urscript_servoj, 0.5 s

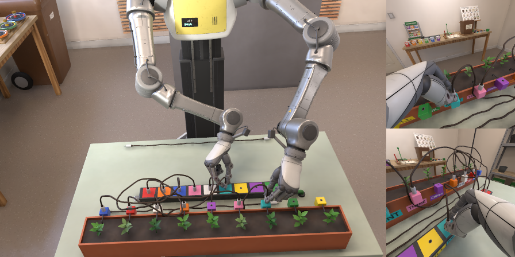R joints 57 8 -88 70 14 -86 161, 699 54 62, 46 24 -85, 50 -87 2, 2, tips 16 37 134, 18 61 134, 7 49 67, -11 47 60. L joints 73 42 -107 67 58 -6 86, 826 182 132, 2 -46 -89, -100 0 -2, 1, tips 16 -37 136, 17 -60 137, 7 -48 68, -11 -47 60. Torso joints 803. Base. Camera 1483 -14 995, -76 -3 -65, 1 100 -6
servoj([0.9974, 0.1416, -1.5440, 1.2161, 0.2456, -1.5047, 2.8035]) # right
rq_move(251) # right
set_thumb([0.016, 0.037, 0.134]) # right
set_index([0.018, 0.061, 0.134]) # right
set_middle([0.007, 0.049, 0.067]) # right
set_ring([-0.011, 0.047, 0.060]) # right
servoj([1.2769, 0.7399, -1.8658, 1.1703, 1.0114, -0.1134, 1.5003]) # left
rq_move(252) # left
set_thumb([0.016, -0.037, 0.136]) # left
set_index([0.017, -0.060, 0.137]) # left
set_middle([0.007, -0.048, 0.068]) # left
set_ring([-0.011, -0.047, 0.060]) # left
set_torso([0.803])
set_base([0.000, 0.000, 0.0000])

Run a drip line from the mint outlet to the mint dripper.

servoj([0.9927, 0.1329, -1.5487, 1.1916, 0.2421, -1.4885, 2.8047]) # right
rq_move(255) # right
set_thumb([0.016, 0.054, 0.128]) # right
set_index([0.021, 0.044, 0.127]) # right
servoj([1.2694, 0.7308, -1.8661, 1.1562, 1.0139, -0.1088, 1.4965]) # left
rq_move(255) # left
set_thumb([0.017, -0.058, 0.128]) # left
set_index([0.021, -0.039, 0.129]) # left
set_middle([0.007, -0.049, 0.068]) # left
set_ring([-0.011, -0.046, 0.060]) # left
set_base([0.000, 0.000, 0.0001])
